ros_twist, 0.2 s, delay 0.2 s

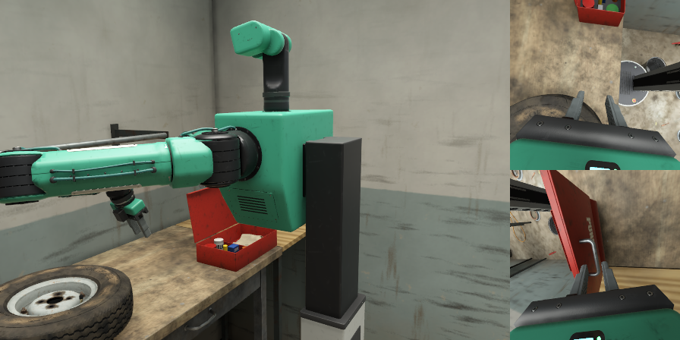R 629 -362 292, -38 -1 -93, 93 0 -38, 26. L 462 150 252, -3 -42 -91, -100 8 0, 41. Base. Camera -490 971 656, 53 -83 -17, -84 -54 -2

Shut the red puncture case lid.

right_twist: {linear: {x: -0.018, y: 0.000, z: -0.058}, angular: {x: 0.00, y: 0.00, z: -0.02}}
right_gripper: {position: 0.026}
left_twist: {linear: {x: 0.000, y: 0.000, z: 0.000}, angular: {x: 0.00, y: 0.00, z: 0.00}}
left_gripper: {position: 0.041}
cmd_vel: {linear: {x: 0.000, y: 0.000}, angular: {z: 0.00}}
